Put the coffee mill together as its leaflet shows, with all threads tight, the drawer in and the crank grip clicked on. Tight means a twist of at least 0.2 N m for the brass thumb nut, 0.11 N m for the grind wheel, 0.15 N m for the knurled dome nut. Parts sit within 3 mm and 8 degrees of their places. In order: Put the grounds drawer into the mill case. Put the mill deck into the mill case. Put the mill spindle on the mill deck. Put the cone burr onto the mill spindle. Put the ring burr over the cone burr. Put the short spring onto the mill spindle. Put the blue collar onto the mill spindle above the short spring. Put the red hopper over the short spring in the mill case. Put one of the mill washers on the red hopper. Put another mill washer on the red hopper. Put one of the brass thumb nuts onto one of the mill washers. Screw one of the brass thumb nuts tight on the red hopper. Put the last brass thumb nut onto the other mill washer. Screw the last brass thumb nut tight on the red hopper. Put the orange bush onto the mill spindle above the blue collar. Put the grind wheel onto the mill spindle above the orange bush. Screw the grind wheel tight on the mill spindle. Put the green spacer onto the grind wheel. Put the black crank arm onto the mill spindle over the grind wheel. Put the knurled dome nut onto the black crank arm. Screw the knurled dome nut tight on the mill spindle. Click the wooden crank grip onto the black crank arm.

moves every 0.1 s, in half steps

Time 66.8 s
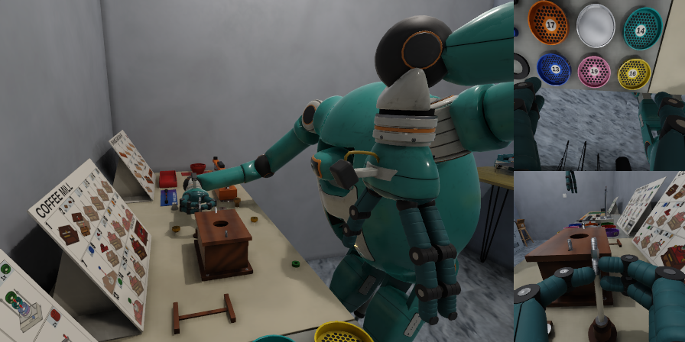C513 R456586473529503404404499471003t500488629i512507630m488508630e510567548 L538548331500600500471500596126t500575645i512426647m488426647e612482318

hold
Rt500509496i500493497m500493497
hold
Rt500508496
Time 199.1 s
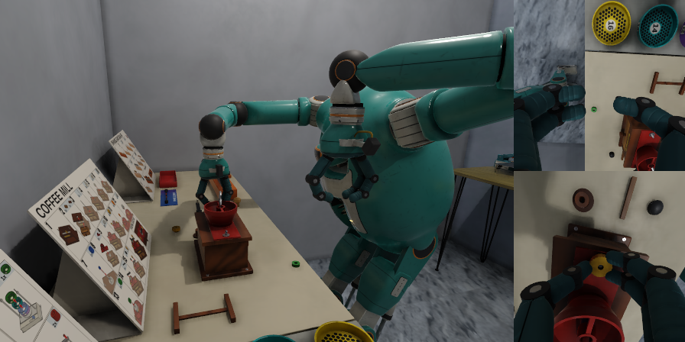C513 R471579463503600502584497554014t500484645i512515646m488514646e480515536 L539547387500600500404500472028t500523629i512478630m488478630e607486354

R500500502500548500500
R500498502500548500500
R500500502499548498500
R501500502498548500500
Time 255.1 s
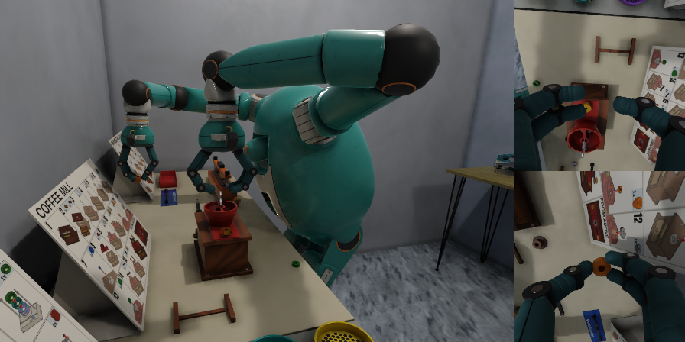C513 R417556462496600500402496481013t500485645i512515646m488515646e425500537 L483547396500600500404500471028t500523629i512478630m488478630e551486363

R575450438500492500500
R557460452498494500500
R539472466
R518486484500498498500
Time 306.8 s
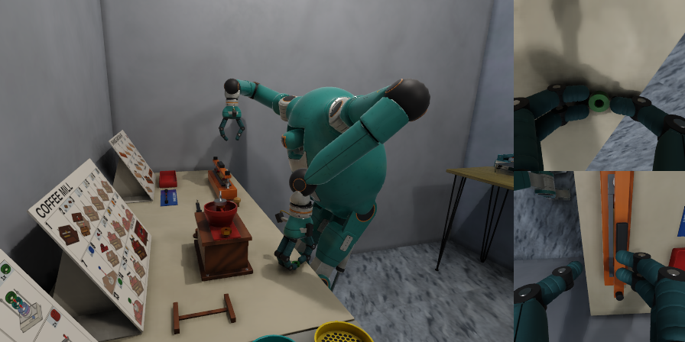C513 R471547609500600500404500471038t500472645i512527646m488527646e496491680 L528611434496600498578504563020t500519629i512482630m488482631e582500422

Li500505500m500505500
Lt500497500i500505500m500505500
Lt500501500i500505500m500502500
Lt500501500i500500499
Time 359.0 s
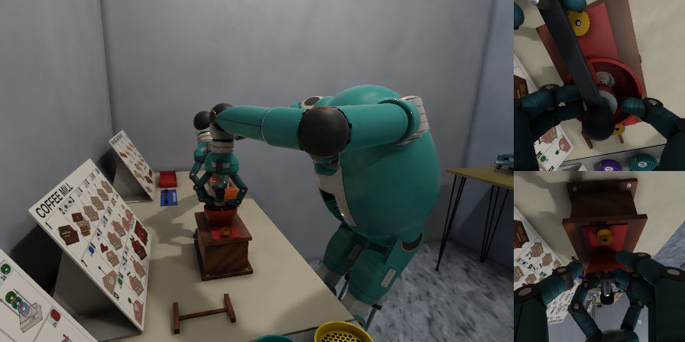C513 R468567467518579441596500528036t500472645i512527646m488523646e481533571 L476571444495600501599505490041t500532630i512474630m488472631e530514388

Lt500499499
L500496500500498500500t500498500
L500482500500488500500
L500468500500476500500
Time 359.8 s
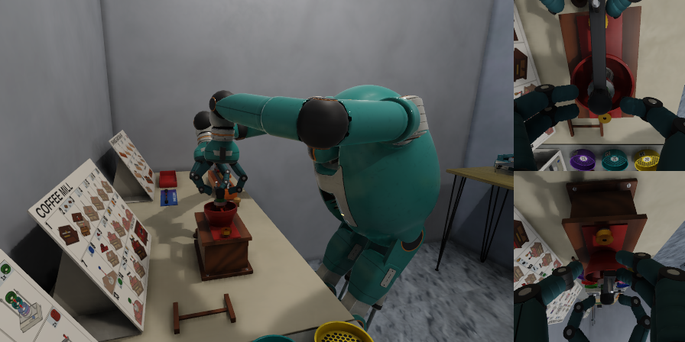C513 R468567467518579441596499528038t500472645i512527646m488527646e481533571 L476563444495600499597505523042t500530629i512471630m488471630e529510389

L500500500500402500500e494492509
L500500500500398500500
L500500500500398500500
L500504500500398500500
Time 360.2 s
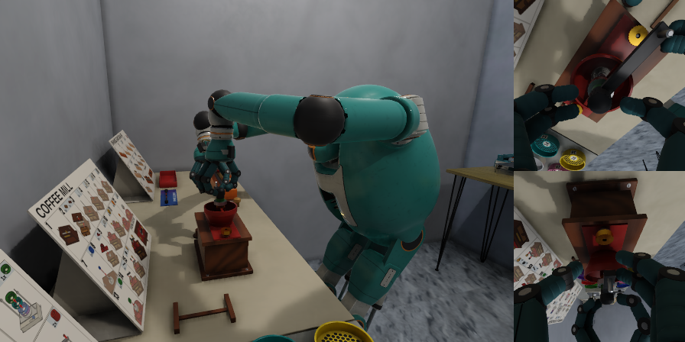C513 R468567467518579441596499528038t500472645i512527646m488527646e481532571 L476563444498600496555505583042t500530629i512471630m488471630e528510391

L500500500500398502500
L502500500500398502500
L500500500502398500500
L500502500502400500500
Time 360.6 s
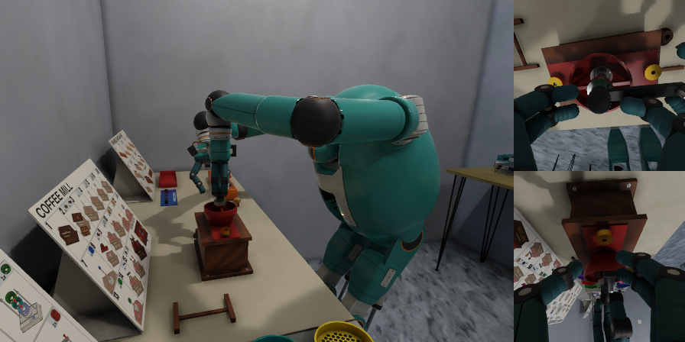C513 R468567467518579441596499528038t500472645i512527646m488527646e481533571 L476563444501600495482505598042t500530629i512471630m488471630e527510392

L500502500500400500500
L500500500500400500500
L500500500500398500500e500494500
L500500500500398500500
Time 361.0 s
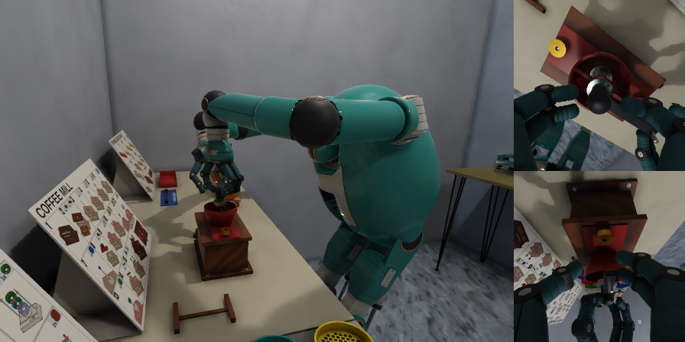C513 R468567467518579441596499528038t500472645i512527646m488527646e481533571 L476563444505600497419505559042t500530629i512471630m488471630e526510392

L500500500500398500500
L500500500501400502500
L500500500500400502500
L500500500500398500500
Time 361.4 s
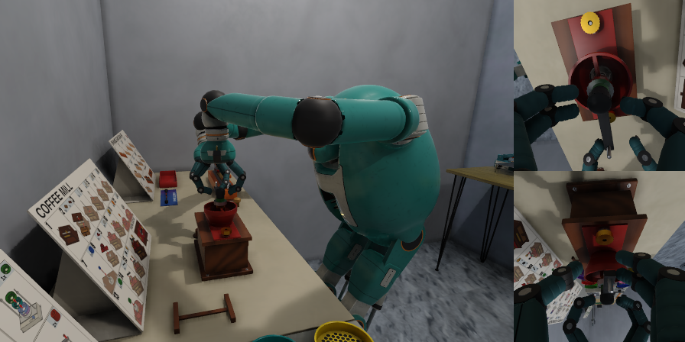C513 R468567467518579441596499528038t500472645i512527646m488527646e481533571 L476563444505600500401505487042t500530629i512471630m488471630e527510391

L500502500502398500500
L500502500502400500500
L500500500500400500500
L500500500500398500500
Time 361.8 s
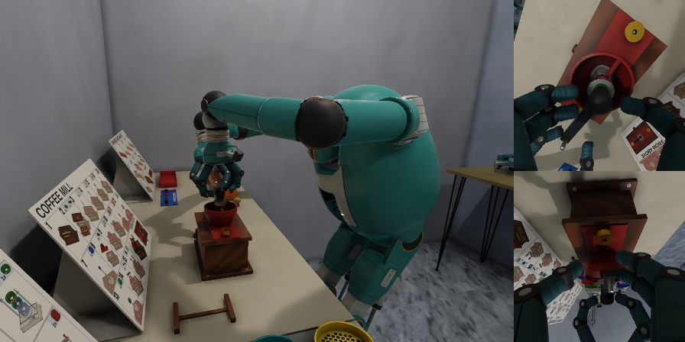C513 R468567467518579441596499528038t500472645i512527646m488527646e481533571 L476564444503600504438505422042t500530629i512471630m488471630e528511390

L500500500500400500500
L500500500500400500500
L500500500502398500500e506492493
L500500500502406500500
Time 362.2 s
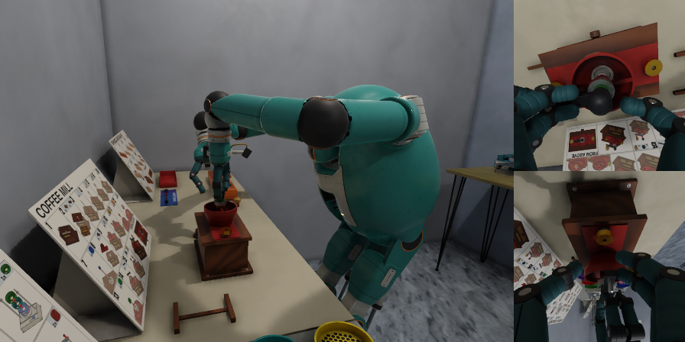C513 R468567467518579441596499528038t500472645i512527646m488527646e481533571 L476564444500600505509505401042t500530629i512471630m488471630e530510388

L500500500500440500500
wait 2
L500500500500500500500
hold
Lt500495500i500504500m500504500
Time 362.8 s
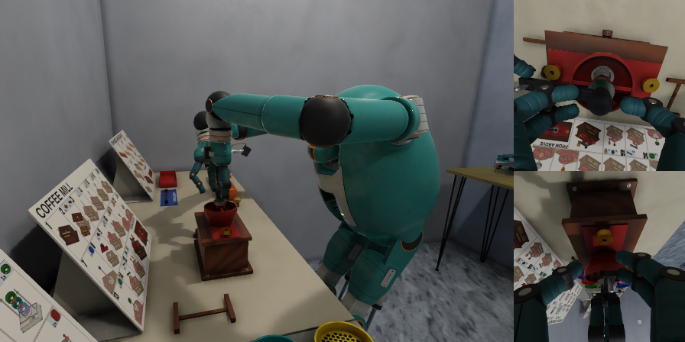C513 R468567467518579441596499528038t500472645i512527646m488527646e481533571 L476564444498600505535505406042t500530629i512471630m488471630e530510388

Li500505500m500505500
Li500505500m500505500
Lt500497500i500505500m500505500
Li500505500m500505500
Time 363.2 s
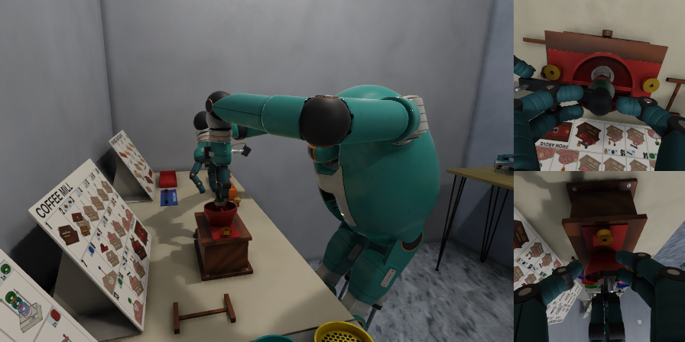C513 R468567467518579441596499528038t500472645i512527646m488527646e481533571 L476564444498600505535505406031t500525629i512477630m488477630e530510388

Lt500498500i500505500m500505500
Lt500497500i500505500m500505500
Lt500496500i500505500m500505500
Lt500496500i500505500m500505500
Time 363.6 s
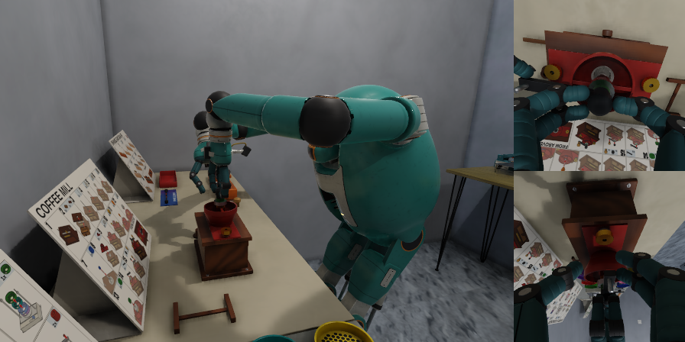C513 R468567467518579441596499528038t500472645i512527646m488527646e481533571 L476564444498600505535505406022t500522630i512483630m488483630e530510388

Lt500496500i500505500m500505500
Lt500501499i500505500m500505500
Lt500497498i500502499m500502499
Lt500488493i500508495m500508495
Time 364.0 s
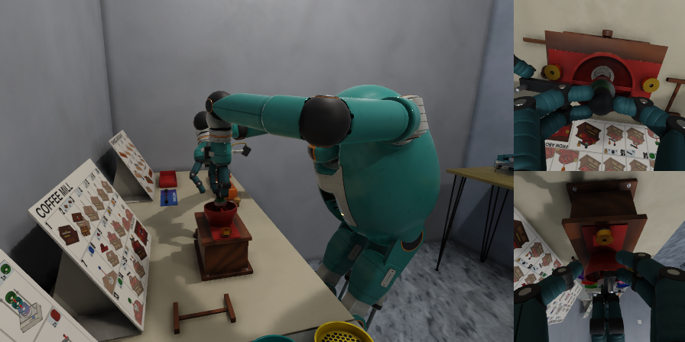C513 R468567467518579441596499528038t500472645i512527646m488527646e481533571 L476564444498600505535505406018t500522630i512486631m488486631e530510388

Lt500481489i500513492m500513492
L500500500500508500500t500480488i500515491m500515491
L500500500500546500500t500479487i500517490m500517490
L500500500500586500500
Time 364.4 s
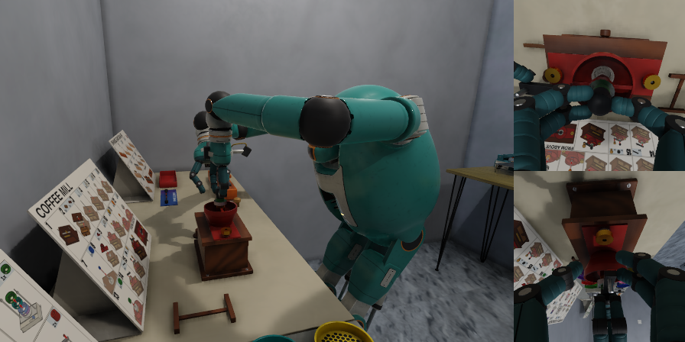C513 R468567467518579441596499528038t500472645i512527646m488527646e481533571 L476564444499600505521505402016t500519629i512486631m488486631e530510388

L500500500498604500500
L500500500498608500500t500480487i500518489m500518489
L500500500498608500500
L500500500500610500500
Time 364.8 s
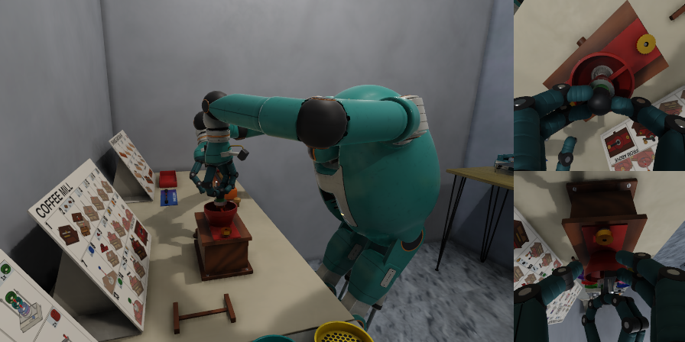C513 R468567467518579441596499528038t500472645i512527646m488527646e481533571 L476564444503600504445505417016t500519629i512486631m488486631e528511389

L500500500500610500500
L500500500498610500500
L500500500498610500500
L498500500500610500500
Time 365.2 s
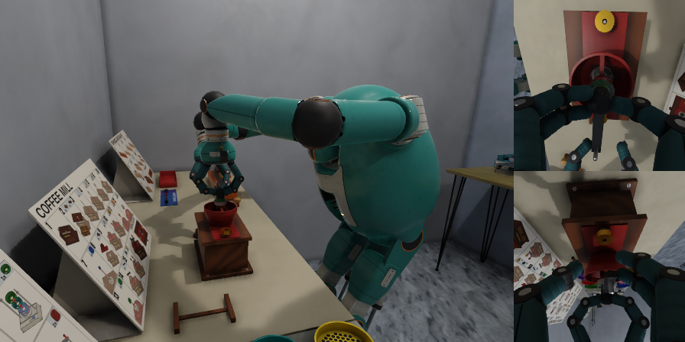C513 R468567467518579441596499528038t500472645i512527646m488527646e481533571 L477564444506600501401506484016t500519629i512486631m488486631e527511391

L498500500500608500500
L500500500500608500500
L500500502500608500500
L500500502500610500500
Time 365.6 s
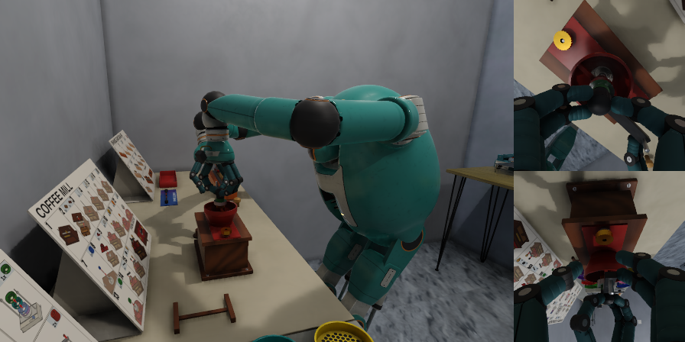C513 R468567467518579441596499528038t500472645i512527646m488527646e481533571 L476564444505600497421506561016t500519629i512486631m488485631e526511392

L500500500500608500500
L500500500500608500500
L500500502500610500500
L500500502500608500500
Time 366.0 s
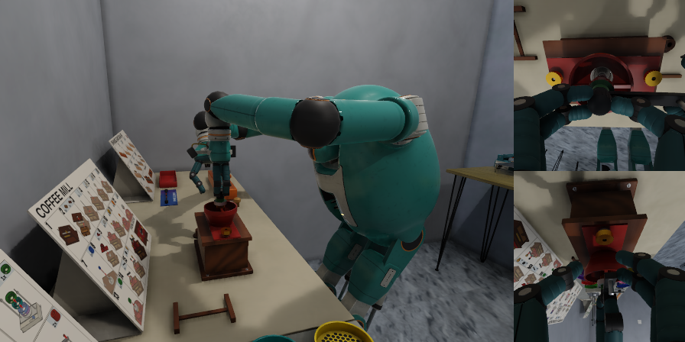C513 R468567467518579441596499528038t500472645i512527646m488527646e481533571 L476564444502600495480506598016t500519629i512486631m488485631e527511392

L500500502500610500500
L500500502500610500500
L500500500500610500500e506494491
L500500500500608500500
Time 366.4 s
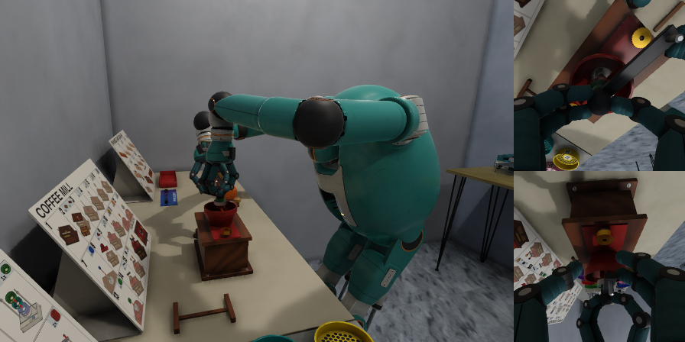C513 R468567466518579441596499528038t500472645i512527646m488527646e481533571 L476564444496600496566506575016t500519629i512486631m488485631e528510390

L500500502500608498500
L500500502500610498500
L500500502500608500500t500480488
L500500502500610500500
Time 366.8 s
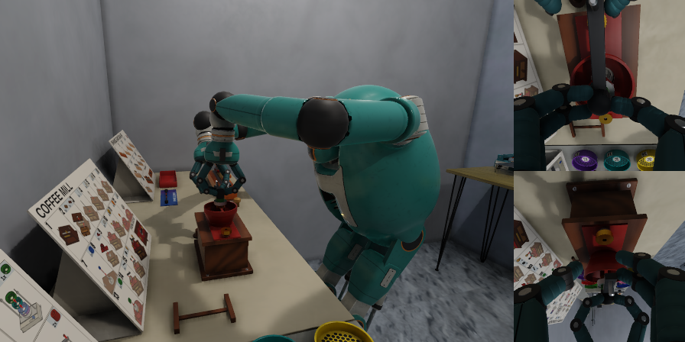C513 R468567467518579441596499528038t500472645i512527646m488527646e481533571 L476564444494600500600506504016t500519629i512486631m488485631e529510388

L500500500499610498500
L500500500499602498500
L500500502500564500500
L500500500500522500500
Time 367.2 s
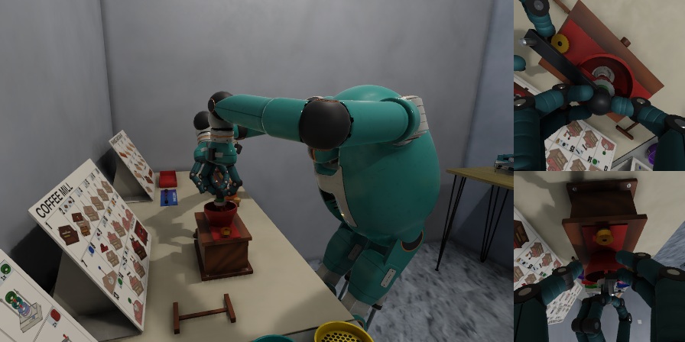C513 R468567467518579441596499528038t500472645i512527646m488527646e481533571 L476564444496600503580505440016t500519629i512486631m488486631e530511388

hold
hold
L500500500500502500500t500485492i500514492m500514492
L500500500500504500500t500495498i500505498m500505498
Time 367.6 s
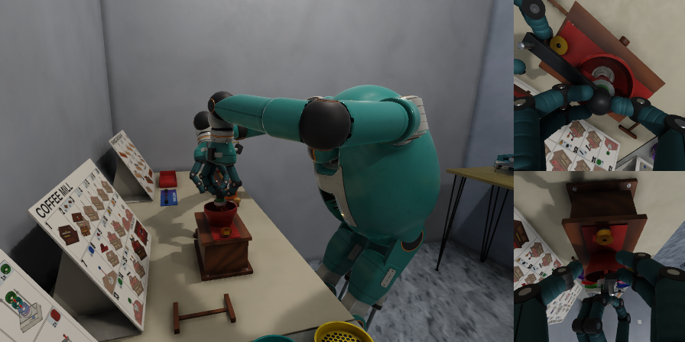C513 R468567467518579441596499528038t500472645i512527646m488527646e481533571 L476564444496600503579505438016t500519629i512486631m488486631e530511388

L500500500500498500500t500501500i500499500m500499500
L500500500500484500500t500502500i500498500m500498500
L500500500500452500500t500503500i500496500m500496500
L500500500500418500500t500504500i500495500m500495500
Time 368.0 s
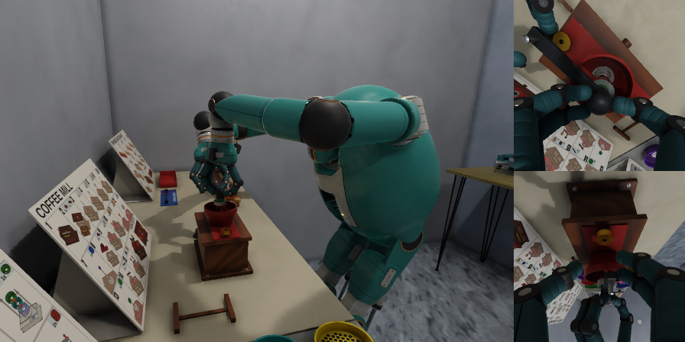C513 R468567467518579441596499528038t500472645i512527646m488527646e481533571 L476564444495600503588505452021t500521630i512484631m488484631e530511388

L500500502500400500500t500505500i500492500m500493500
L500500500500394500500t500502500i500495500e494490507
L500500500500394500500
L500498500500392500500i500499499m500499499
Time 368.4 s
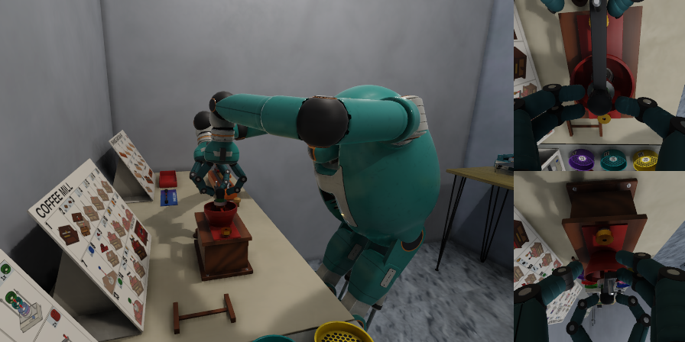C513 R468567467518579441596499528038t500472645i512527646m488527646e481533571 L476564444495600498596505527030t500525630i512477631m488477631e529510389

L500500500502392500500
L500500500501392502500
L500502500500392500500
L500500500500392500500
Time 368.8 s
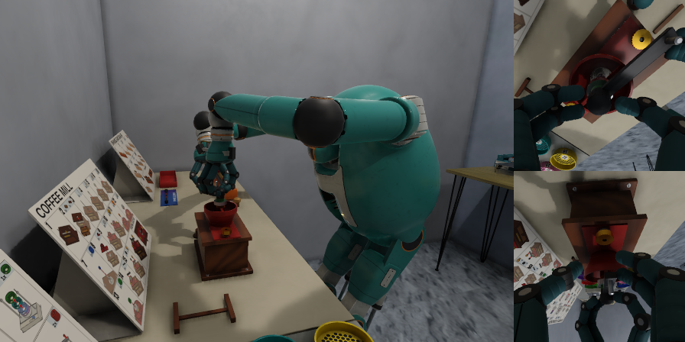C513 R468567467518579441596499528038t500472645i512527646m488527646e481533571 L476564444498600496547505588030t500525630i512477630m488477630e527510391

L500500500500392500500
L500500500500394500500
L500500500500394500500t500499499
L500500500500394502500
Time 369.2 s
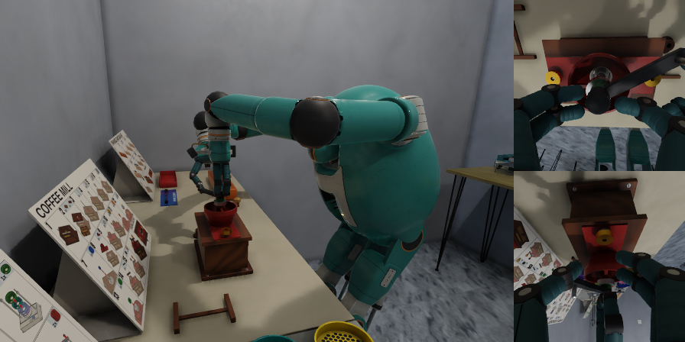C513 R468567467518579441596499528038t500472645i512527646m488527646e481533571 L476564444502600495479505598031t500525630i512477630m488477630e526511392

L500500500500392502500t500499500e500496500
L500500500502392500500
L500500500502392500500
L500500500500392500500
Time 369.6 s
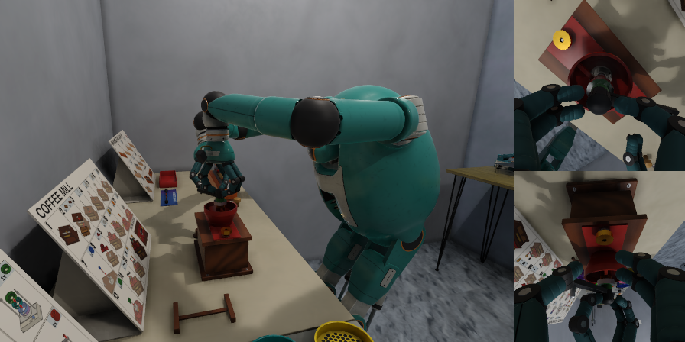C513 R468567467518579441596499528038t500472645i512527646m488527646e481533571 L476564444504600498415505552030t500524629i512477630m488477630e526511392

L500500500500394500500
L500500500500394500500
L500502500500392500500
L500500500502392500500
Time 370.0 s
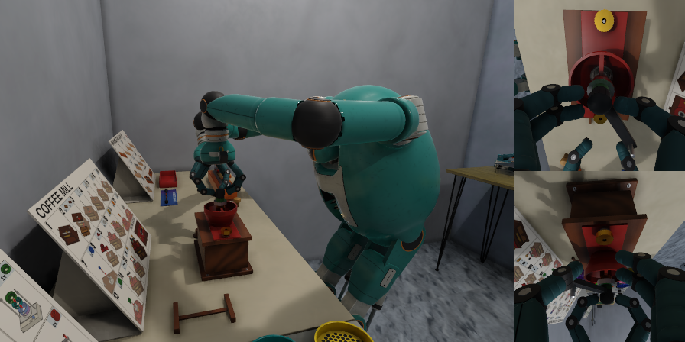C513 R468567467518579441596499528038t500472645i512527646m488527646e481533571 L476564444505600502407505464029t500524630i512477630m488477630e527511391

L500500500502394500500
L500500500500394500500e508492492
L500500500500392500500
L500498500500392500500
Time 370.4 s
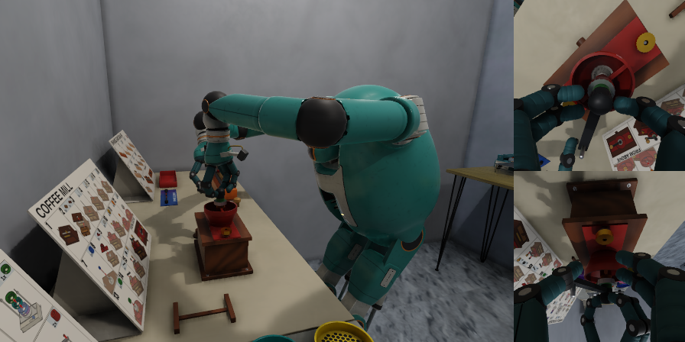C513 R468567467518579441596500528038t500472645i512527646m488527646e481532571 L476564444502600505461505408029t500524630i512477630m488477630e529510389

L500502500500392500500
L498500500500400502500
L500500500500438500500
L500500500502478500500
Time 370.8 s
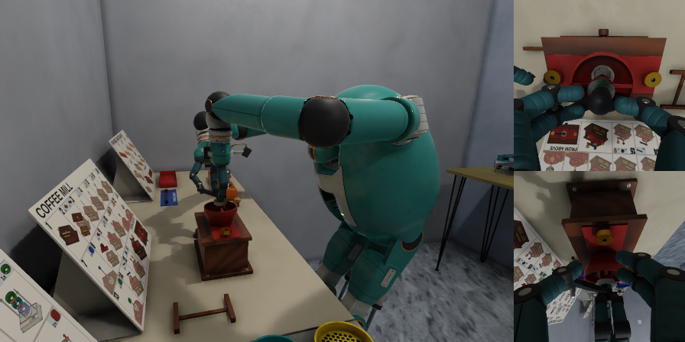C513 R468567467518579441596499528038t500472645i512527646m488527646e481533571 L476564444499600505526505404029t500524630i512477630m488477630e530510388

L500500500
L500500500500500500500
hold
Lt500496500i500504500m500504500
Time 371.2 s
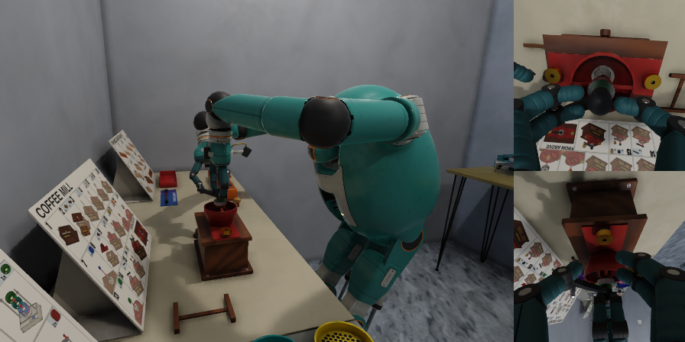C513 R468567467518579441596499528038t500472645i512527646m488527646e481533571 L476564444498600505528505404029t500524630i512477630m488477630e530510388

Li500505500m500505500
Lt500496500i500505500
Lt500502500i500505500m500505500
Li500505500m500505500
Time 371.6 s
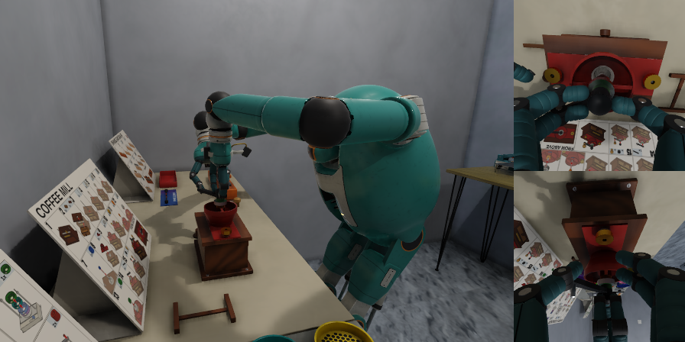C513 R468567467518579441596499528038t500472645i512527646m488527646e481533571 L476564444499600505528505404021t500521630i512482630m488482630e530510388

Li500505500m500505500
Li500505500m500505500
Li500505500m500505500
Li500505500m500505500
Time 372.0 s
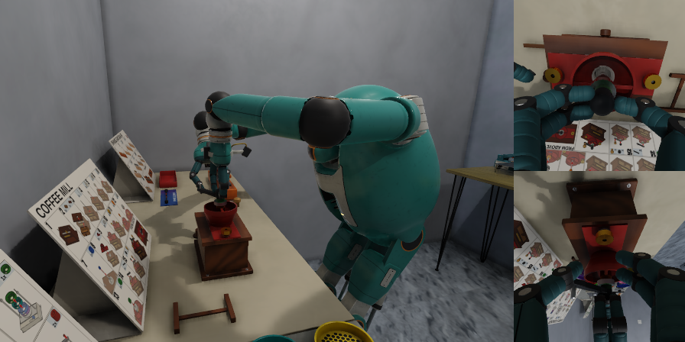C513 R468567467518579441596499528038t500472645i512527646m488527646e481533571 L476564444499600505528505404018t500523630i512488631m488488631e530510388

Lt500494498i500502499m500502499
Lt500485493i500507495m500507495
Lt500479488i500513491m500512491
L500500498500508500500t500479487i500516490m500516490
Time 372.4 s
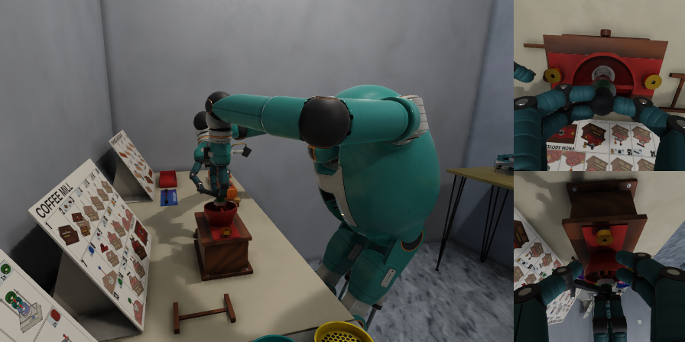C513 R468567467518579441596499528038t500472645i512527646m488527646e481533571 L476564445498600505528505404016t500521629i512488631m488488631e530510388

L500500498500544500500t500478487i500518489m500518489
L500500500498584500500
L500500500498602500500
L500500498498606500500i500519488
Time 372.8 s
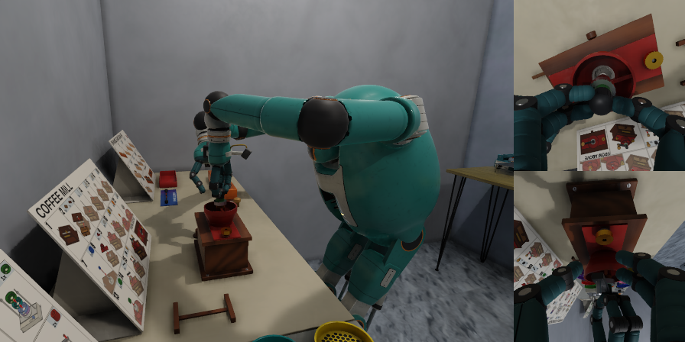C513 R468567467518579441596499528038t500472645i512527646m488527646e481533571 L476564445501600505476506403015t500520630i512487631m488487631e529511389

L500502498498606500500
L500502500498606500500
L498500500498606500500
L498500500500606500500
